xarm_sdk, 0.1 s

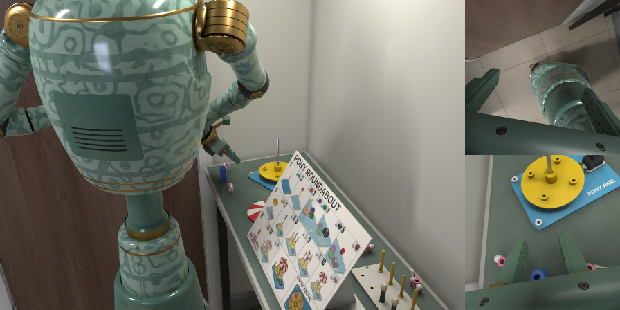R 414 -161 103, 37 -57 -74, -84 -55 0, 40. L 236 198 177, 21 -3 -98, -12 -99 0, 110. Base. Camera -1016 -500 866, 86 21 -46, 22 -98 -4
right.set_servo_cartesian([414.1, -161.1, 102.8, 179.8, -42.6, -56.6])
right.set_gripper_position(310)
left.set_servo_cartesian([235.7, 198.1, 177.1, 179.9, -12.2, -6.6])
left.set_gripper_position(850)
base.move(0.0, 0.0, 0.0)

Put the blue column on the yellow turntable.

right.set_servo_cartesian([395.7, -111.1, 93.7, 179.9, -40.5, -50.2])
left.set_servo_cartesian([235.8, 198.0, 177.1, 179.9, -12.2, -6.6])
